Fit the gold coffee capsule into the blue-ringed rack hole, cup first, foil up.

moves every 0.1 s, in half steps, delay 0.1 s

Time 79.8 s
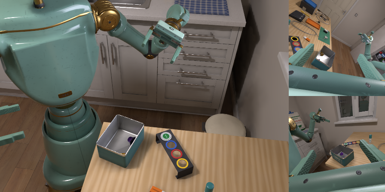C544 R409656384591506541541496409110e330697411 L509652460460521411414457528110e505700539

hold
L501504494504498498500
R500500500 L505514480509498496500
L507528457518496492500
L510544436528492489500
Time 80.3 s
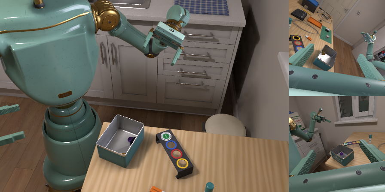C544 R409656384591506541541496409110e330697410 L510655456462528412413458524110e508697539

L506552420531488486500
L499556411533488484460e556448473
L489556409533488484460e557444459
L478556412533488484460e555444447
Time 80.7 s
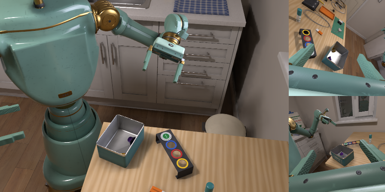C544 R409656384591507541541496409110e330697410 L510666437472552419408463509077e519687534

L466556420531488486468e547448433
L457556423530488488500e535462414
L448558432529490487500e520476400
L438560440529490487500e506488392
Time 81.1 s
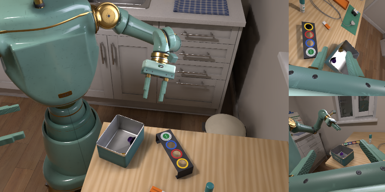C544 R410656384591507541541496409110e330697411 L501678421483571432404472494045e527679517

L428562453529490487500e496492393
L422566463529490487500e495480399
L423570473529490487500e493466405
R499498502 L429572479529492487500e489462409
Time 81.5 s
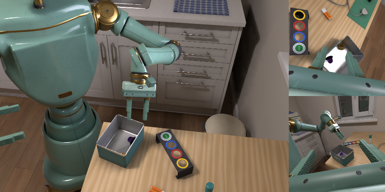C544 R409656384591507541541496409110e330697410 L486693412495585448403483483045e526675496

L442562484525494489500e486466422
L459544487517494494500e487474443
L479524492508496498500e492486470
L492508498
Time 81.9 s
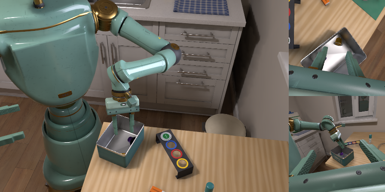C544 R409656384591506541541496409110e330697411 L477702409501591459403491477045e524670485

hold
L500498500
hold
L497508501501502498500
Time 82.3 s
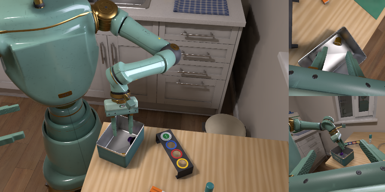C544 R409656384591506541541496409110e330697411 L476703409501591459403491477045e524670484

L496522500502504497500e502494497
L492542498504506498500e501492494
L491564495505508496500e500494493
L490572489504508498500e494500490
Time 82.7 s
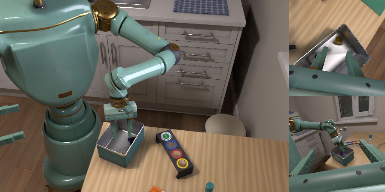C544 R409656384591506541541496409110e330697410 L475712408502592462402494481045e524669482

L496570484e489512491
L499558483500502500500
L499546486
L500530488
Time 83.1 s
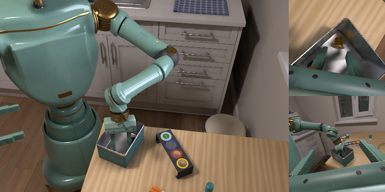C544 R409656384591507541541496409110e330697411 L474724405502593463402495483045e521672481

L500518493
L500508496
hold
hold
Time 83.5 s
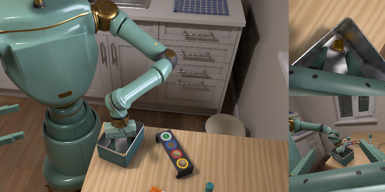C544 R409656384591506541541496409110e330697411 L474727403502593462402495483045e520673480

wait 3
L501498503
hold
hold
L499500502
L497502501
L497502501500500500495
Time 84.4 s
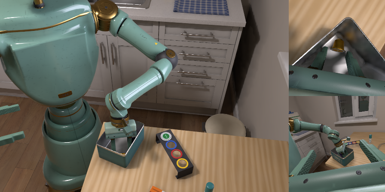C544 R409656384591506541541496409110e330697411 L474727404502593462402495483045e520673481

hold
L499500502500500500495
hold
L499500502500500500495
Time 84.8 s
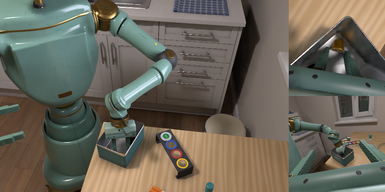C544 R409656384591506541541496409110e330697411 L474727404502593462402495483036e520674480

hold
L501498503
L500488504
L499474509
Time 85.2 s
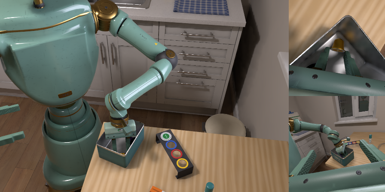C544 R409656384591506541541496409110e330697411 L474727404502593462402495483036e520673481

L498450520
L497426528
L497410536
L496406537
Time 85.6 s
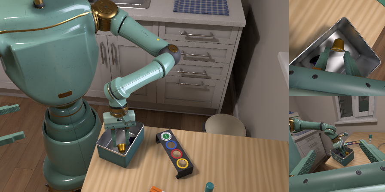C544 R409656384591506541541496409110e330697411 L474713410502592462402495483036e524666482

L499424530
L498448520
L498472511
hold
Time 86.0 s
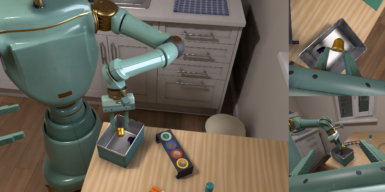C544 R409656384591506541541496409110e330697411 L474701414502593462402495483036e527660483

hold
hold
L506498501500490504500
L513498501500480512500
L523500500500464523500
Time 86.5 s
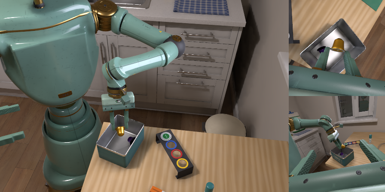C544 R409656384591506541541496409110e330697411 L474701414502593463403493479036e527660484

L532498498502450532500
L539498497502442536500
L539498497501442538500
L539500497501440538500
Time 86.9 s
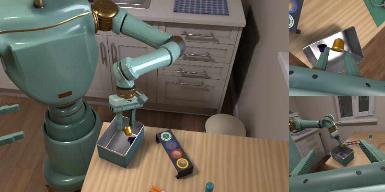C544 R409656384591506541541496409110e330697411 L480701414495593463417476451036e528664489

L540500496501440538500
L540500496503440539500
L541502497503440539500
L541502497502442536500
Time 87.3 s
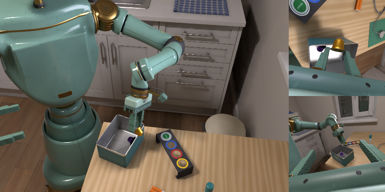C544 R409656384591506541541496409110e330697411 L490701412484590460461457419036e529670499

L541502497502442536500
L543504495501440538500
L543506495501440538500
L543506495502440536500
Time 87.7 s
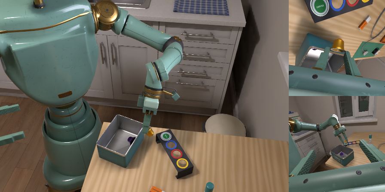C544 R409656384591506541541496409110e330697411 L499702411478586453511455412036e528675506

L543506495502442536500
L543508495501442538500
L544510496501440538500
L544512496501440538500
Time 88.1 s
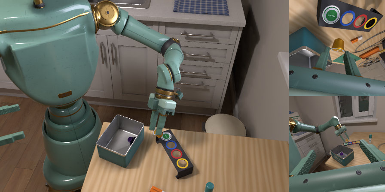C544 R409656384591506541541496409110e330697411 L508704410477580445558466426036e526681511

L544512496502440536500e481534512
L544512496502442536500
L543512495502444536500
L534510497503456527500
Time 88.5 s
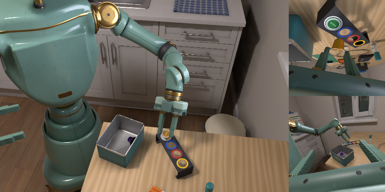C544 R409656384591506541541496409110e330697410 L516706409480576438587485454036e523686512

L522506499501472517500
L511502502500486507500
hold
hold
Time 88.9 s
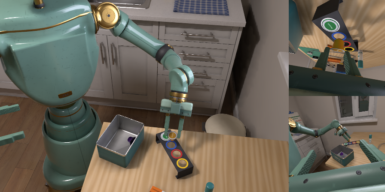C544 R409656384591506541541496409110e330697410 L522708409484574435597499476036e521689513

hold
L498502496495500501500
L496506495489500503500
L497512493484502504500
L495518492480502507500
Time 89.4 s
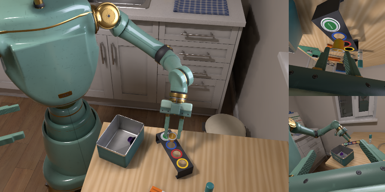C544 R409656384591506541541496409110e330697410 L521709408483571431597499475036e518692515

L497524493481500505500
L498526496486500503500
L498524499
L499522502
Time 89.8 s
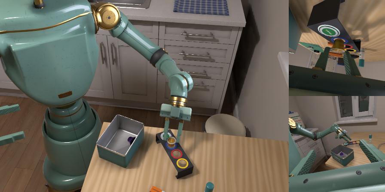C544 R409656384591506541541496409110e330697410 L521714407480562424597500475036e513698517

L499516502
L499510502
hold
L499502502
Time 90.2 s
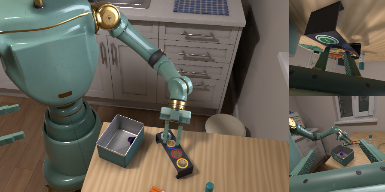C544 R409656384591506541541496409110e330697410 L521717407480562424597500475036e512698517

hold
hold
hold
L499498502500500500510
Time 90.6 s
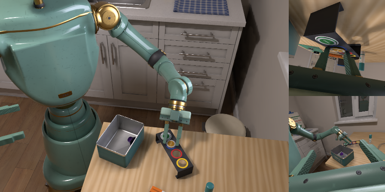C544 R409656384591506541541496409110e330697410 L521717407480562424597500475036e512699517

L499498502500500500509
hold
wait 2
L501494503
L500486507500500500530
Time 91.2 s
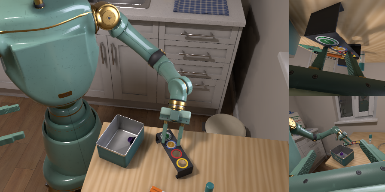C544 R409656384591506541541496409110e330697410 L520717407480562424597500475045e512698517

L503472518
L507456532
L511442548
L515434560
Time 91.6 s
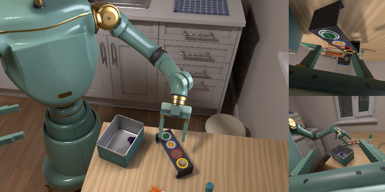C544 R409656384591506541541496409110e330697410 L522710412481562424597500475075e515695523

L514436562
L511444556
L507460539
L504476525
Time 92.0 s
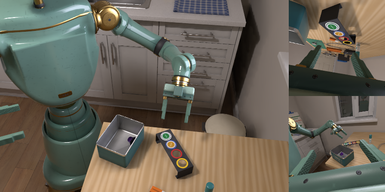C544 R409656384591506541541496409110e330697410 L525699423481562424597499475075e518690531

L503488511
hold
hold
hold
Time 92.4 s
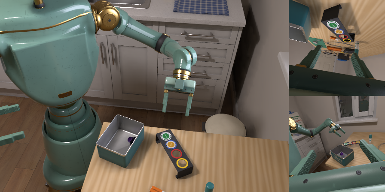C544 R409656384591506541541496409110e330697410 L525696426481562424597500475075e519688533

hold
hold
hold
hold
